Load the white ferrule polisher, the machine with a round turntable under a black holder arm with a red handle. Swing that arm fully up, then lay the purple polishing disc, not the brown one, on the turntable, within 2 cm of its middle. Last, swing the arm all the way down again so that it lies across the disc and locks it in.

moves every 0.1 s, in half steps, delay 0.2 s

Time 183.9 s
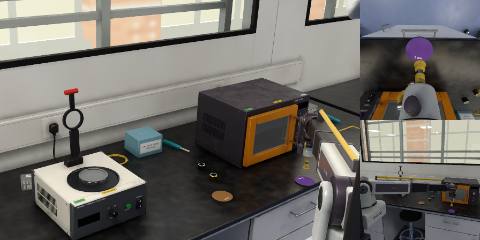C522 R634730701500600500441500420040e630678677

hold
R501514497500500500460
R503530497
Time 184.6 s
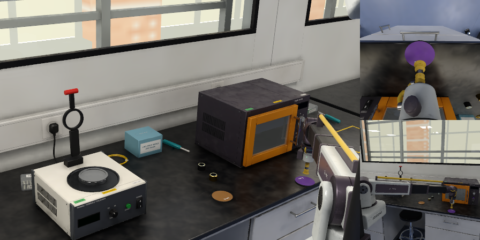C522 R634736701500600500441500420000e631682676

R500526500
R500520500
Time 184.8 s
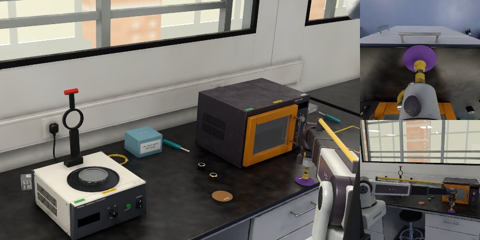C522 R634741701500600500441500420000e631687676

R500512500
hold
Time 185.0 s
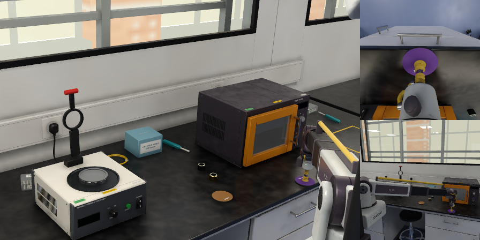C522 R635743701500600500441500420000e631689676

hold
R500496500
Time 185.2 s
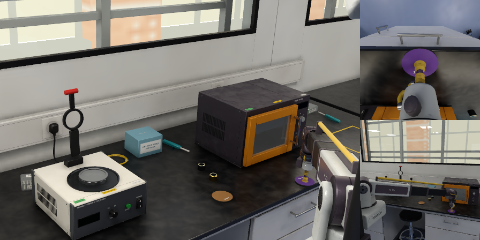C522 R635743701500600500441500420000e631690676

R500486500
R500466500
R499450498
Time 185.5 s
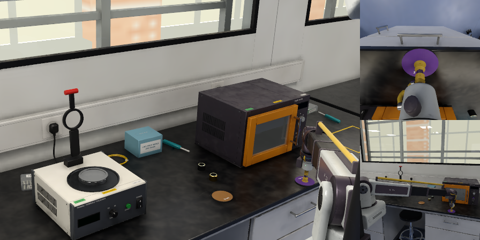C522 R635743701500600500441500420000e631690676

R499438498
R500436500
